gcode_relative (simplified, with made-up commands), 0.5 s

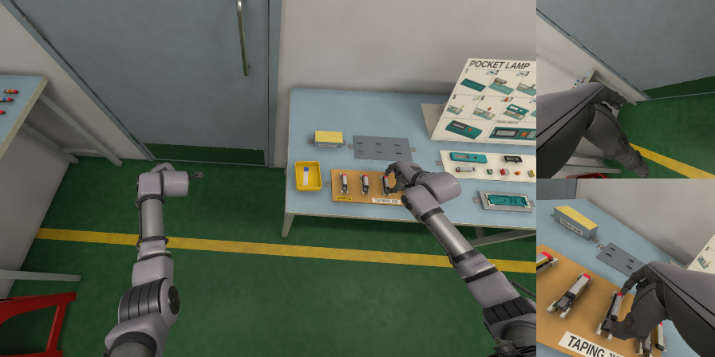R 424 -539 861, 3 8 -100, 91 -40 0, 33, tips 15 11 124, 23 75 126, 5 43 74, -11 40 66, -27 37 59. L 663 219 833, 3 20 -98, -93 -34 -10, 96, tips 15 12 123, 26 -105 124, 5 -106 125, -16 -106 122, -40 -102 103. Base. Camera 218 -18 1644, 40 -12 -91, -29 -96 0

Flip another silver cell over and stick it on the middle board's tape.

T1 G91 G1 X0.0 Y0.0 Z0.0 A0.0 B0.0 C0.0 S17.0
T1 M100 (thumb) 0.8 8.6 0.0
T1 M100 (index) 0.5 -3.7 -0.7
T1 M100 (middle) 0.0 0.0 -3.1
T1 M100 (ring) 0.0 0.0 -3.1
T1 M100 (little) 0.2 0.0 -1.5
